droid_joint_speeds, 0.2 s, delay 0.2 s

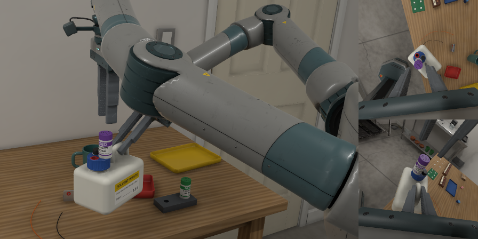R joints -45 118 33 119 118 -18 135, 609 -259 1056, 46 61 -65, 88 -36 29, 15. L joints 106 -15 -79 50 98 -104 -79, 621 -190 1164, 0 0 -100, 56 -83 0, 46. Torso joints 704. Camera 349 800 1517, 10 -94 -33, -99 -13 7

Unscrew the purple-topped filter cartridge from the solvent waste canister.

[0.00, 0.00, 0.00, 0.00, 0.00, 0.00, 0.00, 1.00, -0.12, 0.04, -0.08, 0.14, -0.04, 0.11, -1.35, 0.64, 0.001]
